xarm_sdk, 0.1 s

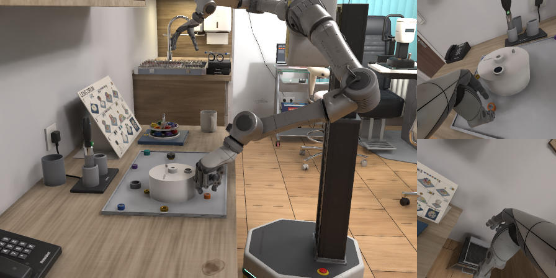R 633 -295 380, 0 0 -100, 100 -8 0, 104, tips 9 -10 133, 25 112 135, 7 113 135, -11 113 131. L 339 621 42, 10 -13 -99, -78 -63 0, 16, tips 15 -28 134, 16 -74 136, 7 -47 80, -11 -43 71. Base. Camera 118 1794 574, 18 -94 -30, -98 -19 1
right.set_servo_cartesian([633.4, -295.0, 379.7, 179.9, 0.0, 85.2])
right.set_gripper_position(850)
right.move_thumb(8.8, -10.0, 133.1)
right.move_index(24.9, 112.2, 134.9)
right.move_middle(6.5, 112.7, 135.3)
right.move_ring(-11.4, 113.1, 131.3)
left.set_servo_cartesian([339.3, 620.7, 41.8, 179.9, -9.2, -51.1])
left.set_gripper_position(133)
left.move_thumb(14.9, -28.1, 133.9)
left.move_index(16.4, -73.8, 135.5)
left.move_middle(6.9, -47.1, 80.0)
left.move_ring(-11.2, -43.5, 71.4)
base.move(0.0, 0.0, 0.0)

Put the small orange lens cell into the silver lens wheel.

left.set_servo_cartesian([340.2, 621.2, 29.8, 180.0, -9.1, -51.1])
left.set_gripper_position(122)
left.move_thumb(14.9, -29.1, 133.9)
left.move_index(16.4, -71.8, 135.5)
left.move_middle(6.7, -46.4, 79.6)
left.move_ring(-11.2, -43.4, 71.5)
